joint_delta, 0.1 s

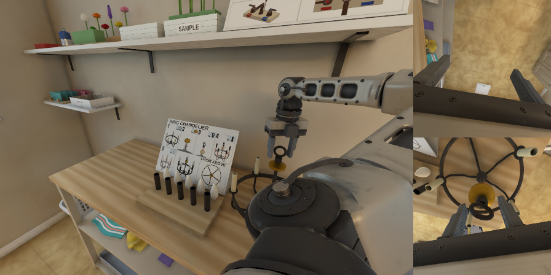R joints 60 139 -71 100 -68 85 24, 92 -616 1117, 0 0 -100, -86 -51 0, 55. L joints 149 14 -119 76 -34 98 -130, 398 67 1327, 0 0 -100, 0 100 0, 110. Torso joints 479. Base. Head -62 24. Camera 83 -82 1387, 43 -81 -41, -88 -47 0

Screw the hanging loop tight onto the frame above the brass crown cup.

R545488501501469534223500 L500499500499500500500500 B500500500
